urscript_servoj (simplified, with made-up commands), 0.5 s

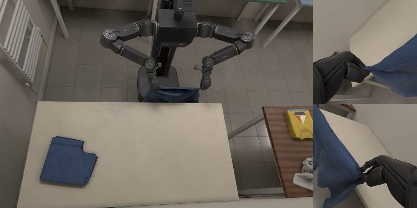R joints 120 58 -124 133 -118 53 -115, 451 -160 142, 0 0 -100, 94 35 0, 0, tips 13 42 101, 25 46 105, 3 48 105, -11 42 102, -24 43 92. L joints 126 53 -130 135 59 -66 94, 451 181 143, 0 0 -100, -100 -8 0, 0, tips 16 -41 101, 14 -53 106, 4 -42 103, -10 -42 102, -23 -44 92. Torso joints 658. Base. Camera 1142 -364 1445, -39 14 -91, 8 99 12
right: servoj([2.1020, 1.0160, -2.1631, 2.3215, -2.0567, 0.9266, -2.0108])
right: rq_move(255)
right: set_thumb([0.013, 0.042, 0.101])
right: set_index([0.025, 0.046, 0.105])
right: set_middle([0.003, 0.048, 0.105])
right: set_ring([-0.011, 0.042, 0.102])
right: set_little([-0.024, 0.043, 0.092])
left: servoj([2.1960, 0.9181, -2.2606, 2.3580, 1.0224, -1.1510, 1.6430])
left: rq_move(255)
left: set_thumb([0.016, -0.041, 0.101])
left: set_index([0.014, -0.053, 0.106])
left: set_middle([0.004, -0.042, 0.103])
left: set_ring([-0.010, -0.042, 0.102])
left: set_little([-0.023, -0.044, 0.092])
set_torso([0.658])
set_base([0.000, 0.000, 0.0000])

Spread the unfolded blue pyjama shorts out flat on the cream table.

right: servoj([1.9486, 0.9269, -2.1860, 2.1261, -2.1755, 0.8123, -1.9906])
right: set_thumb([0.017, 0.063, 0.087])
right: set_index([0.016, 0.031, 0.098])
right: set_middle([0.004, 0.039, 0.101])
right: set_ring([-0.011, 0.041, 0.102])
right: set_little([-0.023, 0.043, 0.092])
left: servoj([1.9601, 0.8529, -2.1930, 2.1584, 0.8950, -1.0767, 1.5943])
left: set_thumb([0.017, -0.062, 0.089])
left: set_index([0.017, -0.031, 0.097])
left: set_middle([0.004, -0.037, 0.101])
left: set_ring([-0.010, -0.043, 0.102])
left: set_little([-0.023, -0.045, 0.092])
set_base([0.000, 0.000, -0.0001])
